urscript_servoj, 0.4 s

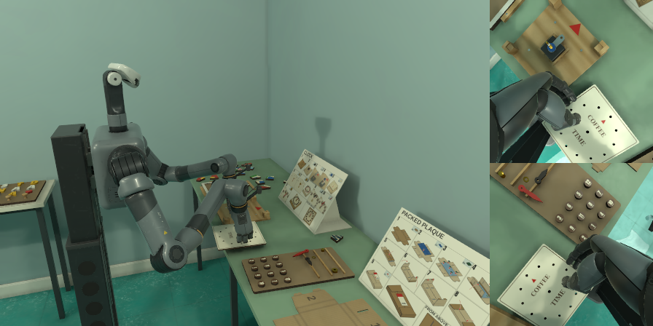R joints 12 29 -31 122 34 -103 141, 477 -102 101, 12 70 -71, 2 -71 -70, 26, tips 17 25 124, 25 68 125, 6 68 124, -14 68 121. L joints 21 31 -32 113 43 -99 133, 513 95 98, 0 -72 -70, -13 -69 71, 26, tips 17 -26 123, 25 -68 125, 6 -68 125, -15 -68 121. Torso joints 706. Base. Camera 93 -1359 830, 28 90 -32, 95 -30 -2
servoj([0.2090, 0.5116, -0.5387, 2.1319, 0.6014, -1.7992, 2.4665]) # right
rq_move(187) # right
set_thumb([0.017, 0.025, 0.124]) # right
set_index([0.025, 0.068, 0.125]) # right
set_middle([0.006, 0.068, 0.124]) # right
set_ring([-0.014, 0.068, 0.121]) # right
servoj([0.3614, 0.5494, -0.5639, 1.9676, 0.7489, -1.7324, 2.3144]) # left
rq_move(186) # left
set_thumb([0.017, -0.026, 0.123]) # left
set_index([0.025, -0.068, 0.125]) # left
set_middle([0.006, -0.068, 0.125]) # left
set_ring([-0.015, -0.068, 0.121]) # left
set_torso([0.706])
set_base([0.000, 0.000, 0.0000])

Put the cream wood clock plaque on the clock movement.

servoj([0.1785, 0.5128, -0.5491, 2.1007, 0.5756, -1.7508, 2.4636]) # right
rq_move(186) # right
set_thumb([0.017, 0.026, 0.124]) # right
set_ring([-0.015, 0.068, 0.121]) # right
servoj([0.3517, 0.5431, -0.5831, 1.9407, 0.7277, -1.6977, 2.3031]) # left
rq_move(185) # left
set_thumb([0.017, -0.025, 0.124]) # left
set_base([0.000, 0.000, 0.0003])
